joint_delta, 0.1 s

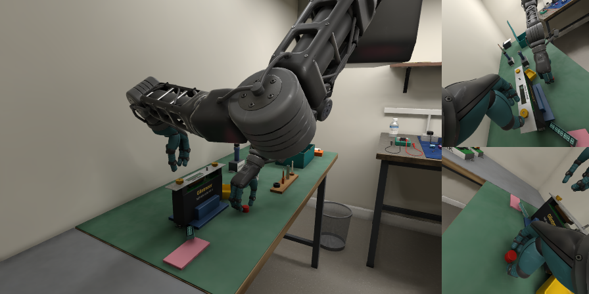R joints 2 28 -60 102 10 -42 9, 289 8 22, 0 0 -100, 59 81 0, 36, tips 15 22 124, 23 72 125, 6 72 125, -10 40 66. L joints 22 39 -35 100 76 -76 -60, 452 162 201, 0 0 -100, 2 100 0, 33, tips 15 -23 124, 24 -71 126, 6 -70 125, -10 -40 66. Torso joints 624. Base. Camera 125 817 432, 28 -93 -24, -96 -29 -1

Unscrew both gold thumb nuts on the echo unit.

R494508510539495468511493t500503500i500498500m500499500r500499500 L523489485473521468438499t500500500i500501500m501500500r500500500
